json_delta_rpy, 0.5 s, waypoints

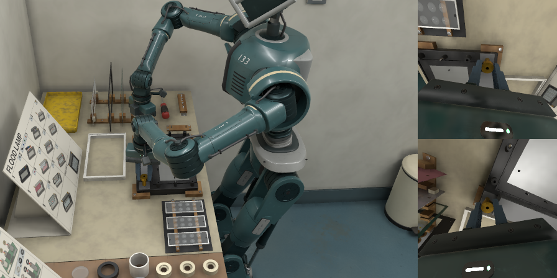R 421 -196 74, 0 0 -100, -58 82 0, 25. L 420 90 76, 1 0 -100, 98 -17 1, 24. Base. Camera 427 1299 1124, -14 -79 -59, -99 13 7

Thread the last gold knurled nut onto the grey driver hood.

{"right": {"position": {"x": 0.0, "y": 1.1, "z": -2.0}, "rotation": {"roll": -0.4, "pitch": 0.6, "yaw": 0.0}, "grip": 0.12}, "left": {"position": {"x": 0.3, "y": -0.1, "z": 0.4}, "rotation": {"roll": -0.3, "pitch": 0.4, "yaw": 0.2}, "grip": 0.12}, "base": {"forward": 0.1, "left": 0.1, "turn_left": 0.0}}
